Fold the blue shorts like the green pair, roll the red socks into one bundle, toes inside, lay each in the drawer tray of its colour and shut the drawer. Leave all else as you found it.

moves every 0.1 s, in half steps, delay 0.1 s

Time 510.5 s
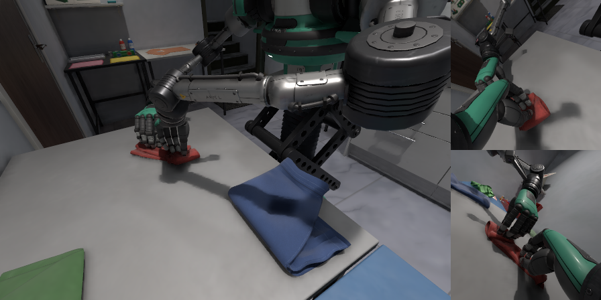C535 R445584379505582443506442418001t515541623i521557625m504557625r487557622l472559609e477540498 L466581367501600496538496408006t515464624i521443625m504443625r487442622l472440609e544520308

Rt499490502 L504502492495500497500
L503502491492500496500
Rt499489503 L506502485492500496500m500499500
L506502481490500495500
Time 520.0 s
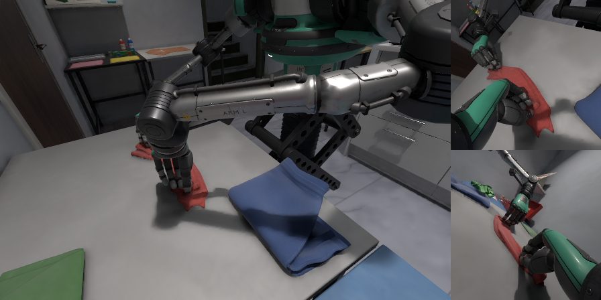C535 R445584379504582443506442418000t516543623i521554626m504552626r487547622l472549609e477540498 L473582333505599484531483407007t515464625i521443625m504443625r487442622l472440609e555515302

hold
L502504493
L505502488
L507502483499502498500
L508502479m500500501
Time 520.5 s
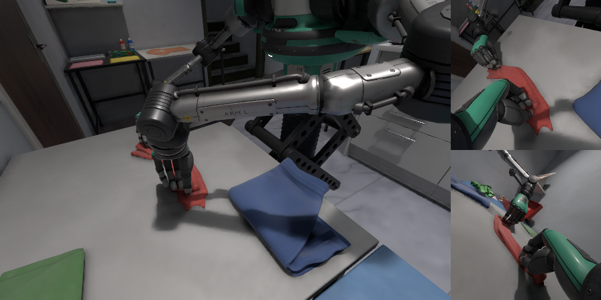C535 R445584379504582443506442418000t516543623i521554626m504552626r487547622l472549609e477540498 L474582331505598483531483406007t515464625i521443625m504443625r487442622l472440609e556515302

L509502476
L509502476500502500500
L509500476
L509500476498502501500i501500500e507490496
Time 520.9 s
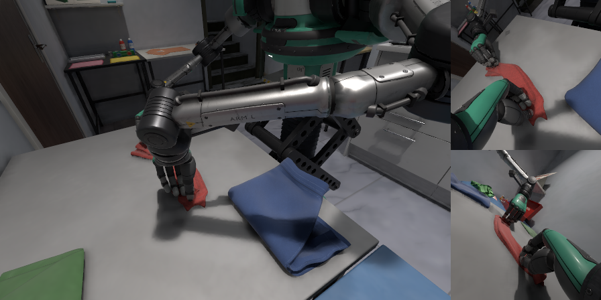C535 R445584379504582443506442418000t516543623i521554626m504552626r487547622l472549609e477540498 L476582327505598483530483406006t515464625i521443625m504443626r487442622l472440609e558515301

L507500477500502500500
L508498479500502500500
L507500483500502500500
L505500488
